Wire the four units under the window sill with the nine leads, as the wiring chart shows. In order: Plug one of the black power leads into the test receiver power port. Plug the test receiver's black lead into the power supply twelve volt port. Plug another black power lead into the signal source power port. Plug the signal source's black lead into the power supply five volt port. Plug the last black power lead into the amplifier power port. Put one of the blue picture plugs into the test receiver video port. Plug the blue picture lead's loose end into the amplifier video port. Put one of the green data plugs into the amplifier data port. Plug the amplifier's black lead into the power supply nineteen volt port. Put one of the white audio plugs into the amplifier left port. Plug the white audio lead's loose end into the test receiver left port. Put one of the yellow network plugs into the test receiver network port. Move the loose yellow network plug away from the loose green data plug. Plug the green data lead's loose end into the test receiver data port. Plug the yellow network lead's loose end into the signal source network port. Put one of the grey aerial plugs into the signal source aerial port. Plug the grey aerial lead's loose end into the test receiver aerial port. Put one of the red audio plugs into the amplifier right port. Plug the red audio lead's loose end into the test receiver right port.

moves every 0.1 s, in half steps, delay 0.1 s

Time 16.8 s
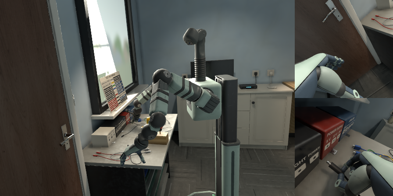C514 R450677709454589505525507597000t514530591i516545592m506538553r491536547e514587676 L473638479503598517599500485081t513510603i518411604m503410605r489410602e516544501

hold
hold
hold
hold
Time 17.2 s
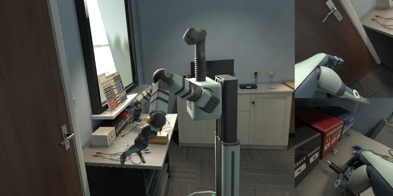C514 R450677709454589505525507597000t514530591i516545592m506538554r491536548e514587676 L473638479502598517599500485081t513510603i518411604m503410605r489410602e516544501

hold
R491502499499504498500
R478504498499506496500
R473504498
R477502501499502498500
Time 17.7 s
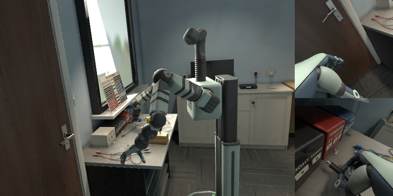C514 R447678709455589506528508596000t514530591i516545592m506538554r491536548e511591671 L473638479502598517599500485081t513510603i518411604m503410605r489410602e516544501

R487498501
hold
hold
R504498500
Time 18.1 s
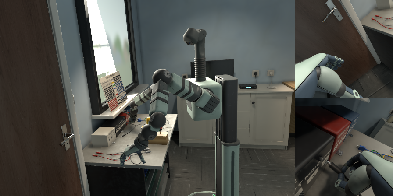C514 R444678709456590506528508596000t514530591i516545592m506538554r491536548e509593668 L473638479502598517599500485081t513510603i518411604m503410605r489410602e516544501

hold
hold
R500496500500498500500
R498494501499494496500
R496494501499492496500
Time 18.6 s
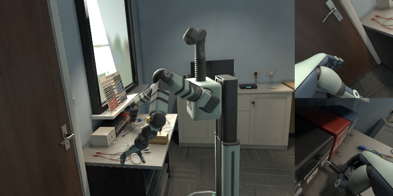C514 R444678709456590505528508596000t514530591i516545592m506538554r491536548e509593668 L473638479502598517599500485081t513510603i518411604m503410605r489410602e516544501

R494496500
R496496500
R497496499m500500501
Rt501506497i501494497
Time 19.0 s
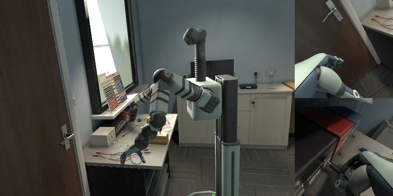C514 R443678710458591503525508597000t514530591i516545592m506538554r491536548e509593668 L473638479502598517599500485081t513510603i518411604m503410605r489410602e516544501

Rm500500499
Rt501507497i501493496r500500499
R499494498501500502500t502510495i502491494
R499492496502502506500i502490494
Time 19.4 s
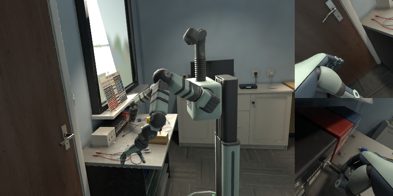C514 R443678710458591503525508597000t514530590i516545592m506538553r491536548e509593667 L473638479502598517599500485081t513510603i518411604m503410605r489410602e516544501

R501490497502504510500i502490494
R499486498502504510500t502510495r500501500
R497486499502504510500
R497486497503504512500
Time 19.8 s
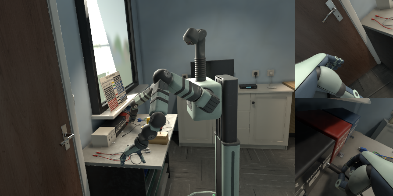C514 R443676710453588506527508596000t514531590i516545592m506537553r491536547e510591670 L473638479502598517599500485081t513510603i518411604m503410605r489410602e516544501

R494488496502504510500
R488490496
R483492496
R481492497
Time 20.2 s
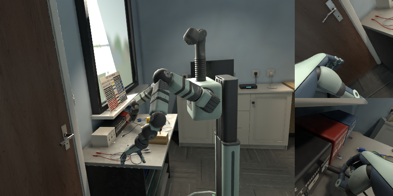C514 R443675710450586508529508595000t514532590i516546593m506537553r491537547e510591670 L473638479502598517599500485081t513510603i518411604m503410605r489410602e516544501

R481494495
R478492494
R475492493
R472492494
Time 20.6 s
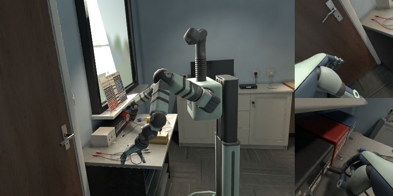C514 R442675710450586509529508595000t511533589i516546593m506537553r491537547e509592668 L474638479502598517599500485081t513510603i518411604m503410605r489410602e516544501

R471492492
hold
hold
R479494491
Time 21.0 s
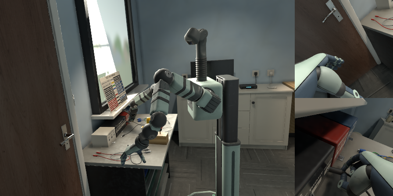C514 R442675711450586509530507595000t510533588i516547593m506537553r491537547e509593667 L474638479502598517599500485081t513510603i518411604m503410605r489410602e516544501

R486496491
R490498491
R494498490
R493496492
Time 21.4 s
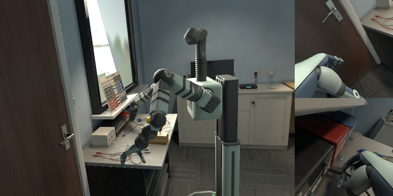C514 R442675710450586509529508595000t511533588i516547593m506537553r491537547e509592668 L473638479502598517599500485081t513510603i518411604m503410605r489410602e516545501

hold
hold
hold
R491496493500500504500
R491498493500502506500
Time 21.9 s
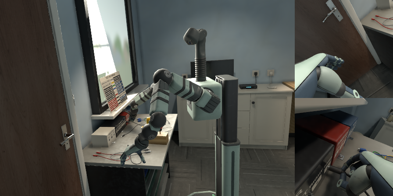C514 R442675710449586508529508595000t511533589i516547593m506537553r491537547e510592669 L473638479502598517599500485081t513510603i518411604m503410605r489410602e516544501

R491500493503504507500
R491500493503504507500
R491498493501504508500
R491498493501504508500
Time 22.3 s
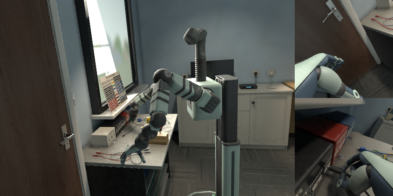C514 R442676710447584511532507594000t512533589i516547593m506537553r491537547e510593668 L473638479502598517599500485081t513510603i518411604m503410605r489410602e516544501

R487496494
R483496494
R478494494
R476492494
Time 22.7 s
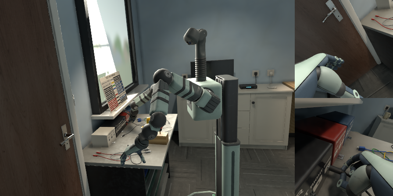C514 R442676710445582513534507594000t511533589i516547593m506537553r491537547e509594668 L473638479502598517599500485081t513510603i518411604m503410605r489410602e516544501

R472490494
R474492493
R472492494
R467492494
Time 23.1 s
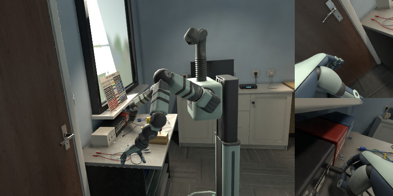C514 R440676710446583514535507594000t511533588i516547593m506537553r491537547e508595665 L474638479502598517599500485081t513510603i518411604m503410605r489410602e516544501

hold
hold
R483494496
R495498493
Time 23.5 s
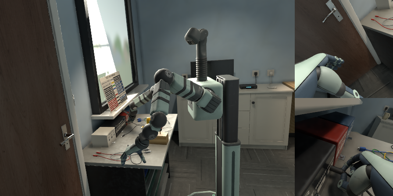C514 R440675710446583514535507593000t510533588i516548592m506537553r491537547e508596664 L474638479502598517599500485081t513510603i518411604m503410605r489410602e516545501

R495498493t505503499i501492495m500500502r500499502
R493496494t503496501i499501498m500499506r500498505
Rt503491502i499507499r500499506
Rt503490503i499508500m500500505r500499505
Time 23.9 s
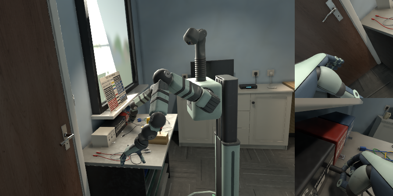C514 R440676709445582513534508594000t512533588i515548592m506537555r491535549e509594667 L473638479503598517599500485081t513510603i518411604m503410605r489410602e516544501

Rt504490504i499507501m500501503r500499504
Rt501496501m500500504r500499503
Rt500499500r500499503
Rt499501500i500499500
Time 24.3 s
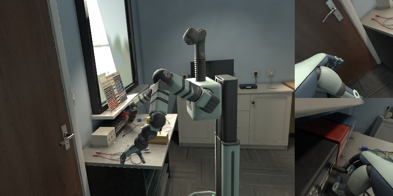C514 R439675709444582513533508594011t515523591i514556592m506537560r492534555e508594667 L473638479503598517599500485081t513510603i518411604m503410605r489410602e516544501

Rt500501500m499500502
R504498500i500498500
R512490497
R524482495
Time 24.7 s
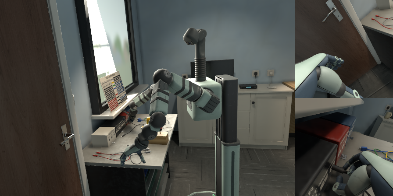C514 R439675709444582513533508594010t515524591i514556592m505536563r492533557e509593667 L473638479502598517599500485081t513510603i518411604m503410605r489410602e516544501

R530478494m500501500r500500499e520476533
R535474495m500500499e522478534
R545468493e525466535
R556464488
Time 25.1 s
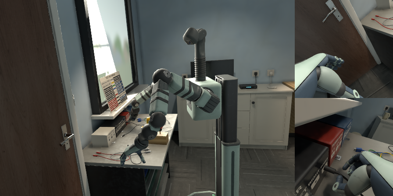C514 R445671708444582513533508594009t515524591i514555592m505537563r492533556e513588674 L473638479502598517599500485081t513510603i518411604m503410605r489410602e516544501

R562460488
R564460487
R554466489
R539476491
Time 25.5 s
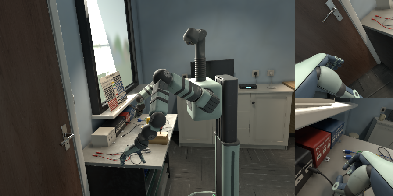C514 R458663705444582513533508594009t515524591i514555592m505536562r492533556e522579684 L473638479502598517599500485081t513510603i518411604m503410605r489410602e516544501

R520486496
R506496500
hold
hold
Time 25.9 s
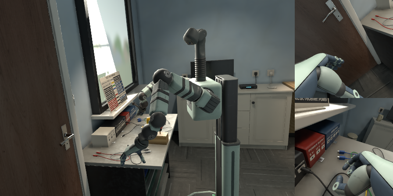C514 R463660704444582513533508594009t515524591i514555592m505536562r492533556e525577687 L473638479503598517599500485081t513510603i518411604m503410605r489410602e516544501

R509492490500480500500
R513488478501456497500
R506490465503440497500
R493496455505432496500
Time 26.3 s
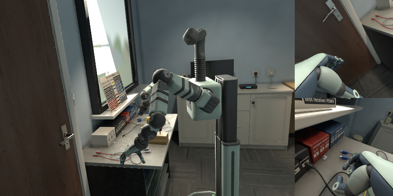C514 R464659701444582504518507598009t515524591i514555592m505536562r492533556e532576691 L473638479503598517599500485081t513510603i518411604m503410605r489410602e516544501

R479504448505428496500e553514530
R468508442505428496500e538518519
R459512441504428499500e511512506
R454518439504426500500
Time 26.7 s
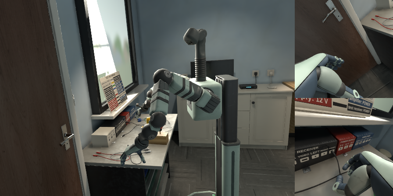C514 R460660689451585479466504594009t515524591i514555592m505536562r492533556e543578697 L473638479502598517599500485081t513510603i518411604m503410605r489410602e516544501

R445526434506426500500
R441536433504432500500
R441548439503450501500
R447552454503472501500
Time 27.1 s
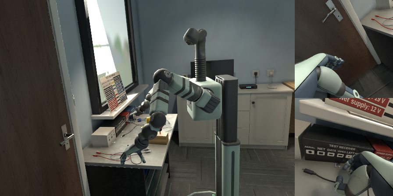C514 R448666675469586460422501563009t515524591i514555592m505536562r492533556e535578693 L473638479502598517599500485081t513510603i518411604m503410605r489410602e516544501

R462548470501486502500
R476542484
R489522494
hold
